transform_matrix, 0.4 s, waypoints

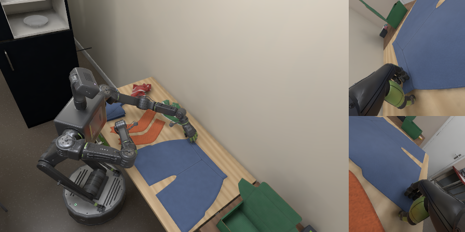R 308 40 835, 1 0 -100, 78 -62 1, 44, tips 15 18 124, 21 76 125, 4 76 125, -12 77 122, -27 79 109. L 665 288 838, 16 18 -97, -76 65 0, 44, tips 15 -17 125, 21 -76 125, 4 -76 125, -12 -77 122, -27 -79 109. Base. Camera 608 -851 2217, -5 69 -72, 97 21 14
right matrix: 0.622 0.783 0.010 0.308 0.783 -0.622 -0.004 0.040 0.003 0.010 -1.000 0.835; gripper: 0.044; thumb: 0.015 0.018 0.124; index: 0.021 0.076 0.125; middle: 0.004 0.076 0.125; ring: -0.012 0.077 0.122; little: -0.027 0.079 0.109
left matrix: -0.631 -0.759 0.159 0.665 -0.738 0.651 0.178 0.288 -0.239 -0.004 -0.971 0.838; gripper: 0.044; thumb: 0.015 -0.017 0.125; index: 0.021 -0.076 0.125; middle: 0.004 -0.076 0.125; ring: -0.012 -0.077 0.122; little: -0.027 -0.079 0.109
base: 0.000 0.000 0.000

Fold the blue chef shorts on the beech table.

right matrix: 0.622 0.783 0.003 0.308 0.783 -0.622 -0.003 0.040 0.000 0.004 -1.000 0.832; gripper: 0.035; thumb: 0.015 0.022 0.124; index: 0.021 0.072 0.125; middle: 0.004 0.072 0.126; ring: -0.012 0.072 0.122; little: -0.027 0.074 0.109
left matrix: -0.631 -0.759 0.157 0.665 -0.738 0.651 0.181 0.288 -0.239 -0.001 -0.971 0.835; gripper: 0.034; thumb: 0.015 -0.023 0.125; index: 0.021 -0.072 0.126; middle: 0.004 -0.072 0.126; ring: -0.012 -0.072 0.122; little: -0.027 -0.074 0.109
